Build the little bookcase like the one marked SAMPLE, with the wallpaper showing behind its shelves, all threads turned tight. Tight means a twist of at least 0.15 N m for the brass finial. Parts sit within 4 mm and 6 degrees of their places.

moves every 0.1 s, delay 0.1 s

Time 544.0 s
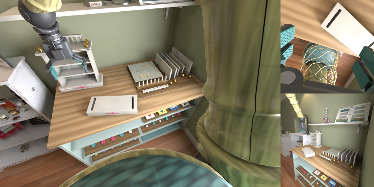C546 R422576357500600500591500541112e512457305

hold
B500500503
B500500510
B500500520
R499500499 B500500531
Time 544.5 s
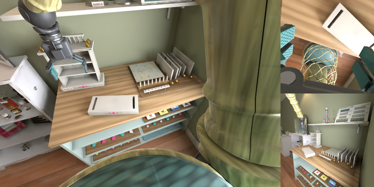C546 R422576357500600500591500541112e513457305

B500500541
R499500499 B500500549
B500500557
R499500500 B500500564
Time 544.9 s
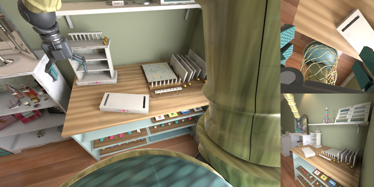C546 R422576357500600500591500541112e514457305

R498500499 B500500569
B500500574
B500500577
B500500579
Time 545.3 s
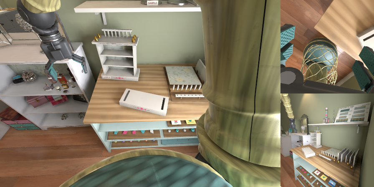C546 R421576356500600500591500541112e514457304

B500500580
B500500579
B500500577
B500500573
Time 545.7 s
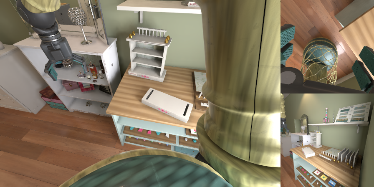C546 R421576356500600500591500541112e512457305

B500500568
B500500562
B500500556
B500500547
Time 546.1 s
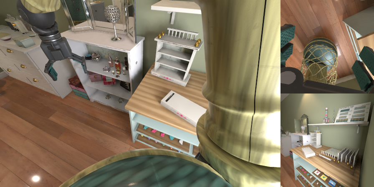C546 R421576356500600500591500541112e513457304

R501500501 B500500538
B500500529
B500500519
R501499500 B500500508
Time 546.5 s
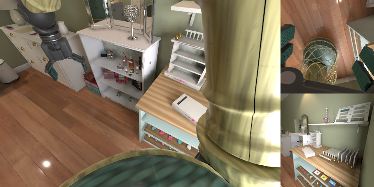C546 R422576357500600500591500541112e512457305

R502499500 B495500502
B485500502
R501499498 B474500504
B463500507
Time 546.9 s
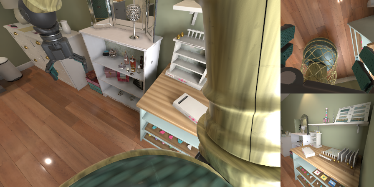C546 R422576357500600500591500541112e512457306

B453500509
B445499510
B439499511
B435499510
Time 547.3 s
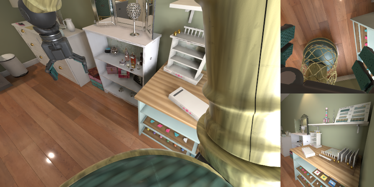C546 R422576357500600500591500541112e511457308

B436500510
B438500510
B442499511
B448499511
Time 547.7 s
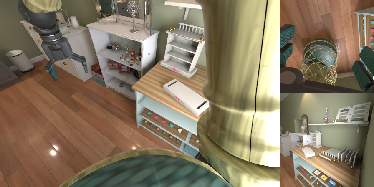C546 R422576357500600500591500541112e511457308

B457500507
B467500504
B479500504
B491500501
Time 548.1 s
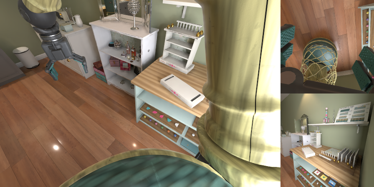C546 R422575357500600500591500541112e512457305

B499500493
B501500482
B501500468
R502499499 B500500456
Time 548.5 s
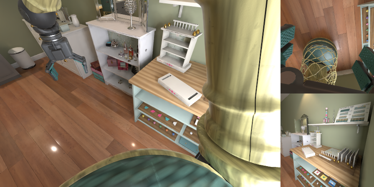C546 R422576357500600500591500541112e511457305

B500500446
R501500501 B501500437
B501500430
B500500426
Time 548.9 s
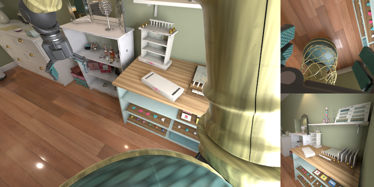C546 R422576357500600500591500541112e510457305

B500500425
B500500425
R500500500 B500500428
B500500434
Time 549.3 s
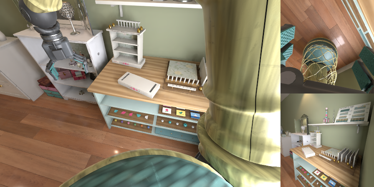C546 R422576357500600500591500541112e510457305

B500500441
B500500450
B500500462
R499500499 B500500474
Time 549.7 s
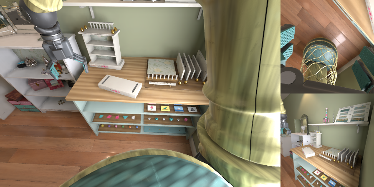C546 R422576357500600500591500541112e511457305

R498500499 B500500487
R498500499
hold
hold
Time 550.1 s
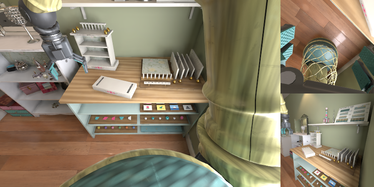C546 R422576357500600500591500541112e512457305

hold
R510502507499501499500
R521506515498502499460
R533509522496503499460
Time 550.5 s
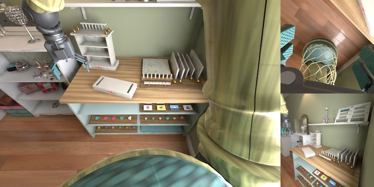C546 R424576358500600500591500540112e513457306

R542511527495503498460
R545512529495504497460
R545512529495504497460e525507525
R546512529495504497468
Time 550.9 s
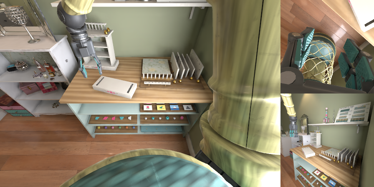C546 R443581370503600492594500535048e522459314

R547513530495504498500
R546512530495504498500
R545511530495505497500
R544511530496505497500
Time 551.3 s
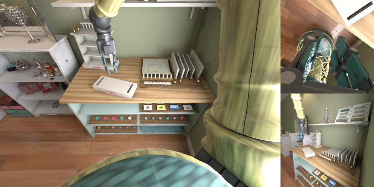C546 R463587383505598483596500529028e534462325

R544511531496504498500e523512522
R545511531495504498500e525514523
R545511531495505498500e522515522
R544511532495505498500e521515520
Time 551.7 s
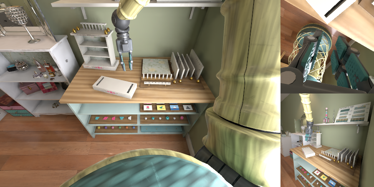C546 R483592397506597475598499522028e544468335

R544511531496505498500e520516520
R544511532496505499500e520518520
R544510533495505499500e520519521
R543510533495505499500e519521521
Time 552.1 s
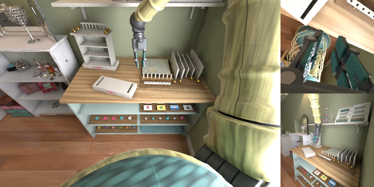C546 R500596409506595469599499515028e554475344

R543511533496505499500e518522520
R543511532496505499500e517523520
R543510533495505499500
R542510534495505500500
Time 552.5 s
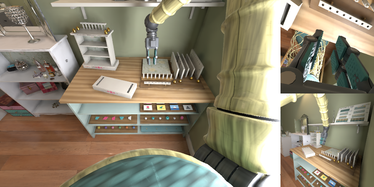C546 R522601425503592460600499507028e562485353

R543512534495505500500
R543511533495505500500
R542511533496505500500e513533522
R542511533497504500500e512534521
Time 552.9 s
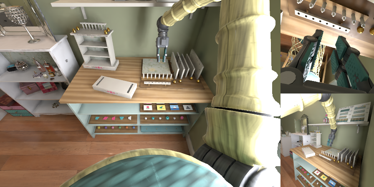C546 R539605438500589453600500500028e568498362

R542512533497503500500e509536521
R542512534e507537519
R541512534e505538519
R540513532e503540518
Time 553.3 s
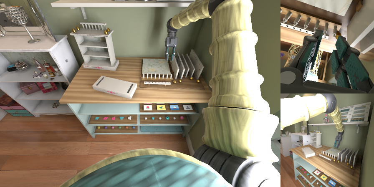C546 R560611455497586449600501495028e573514371

R538513529
R529513522
R518511514
R507505505
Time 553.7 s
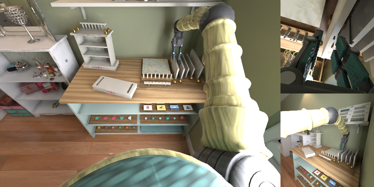C546 R575617466497586449600501495028e574531379

R501500500
hold
hold
R498508495
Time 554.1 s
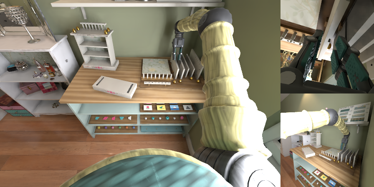C546 R576618467497586450600500495028e574534380

R498517488
R499521484
R499522484
R499520486501500499500
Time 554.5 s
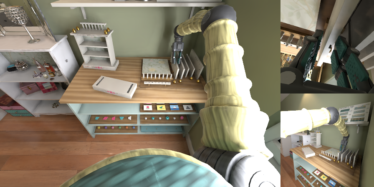C546 R576625462498586450600500495028e576531379

R499518487
R498514490
R498511493
R499505496
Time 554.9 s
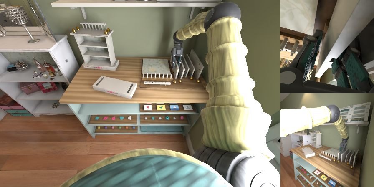C546 R575633457498587450600499495028e577529377

R500501498
hold
R499499499500500500472
hold
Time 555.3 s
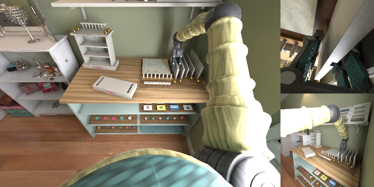C546 R575634456498587450600499495027e578529377

hold
hold
hold
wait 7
R500497500
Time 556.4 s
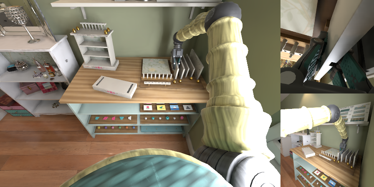C546 R575634456498587450600499495012e578529377

R500490500
R499481500
R499473499
R499469499
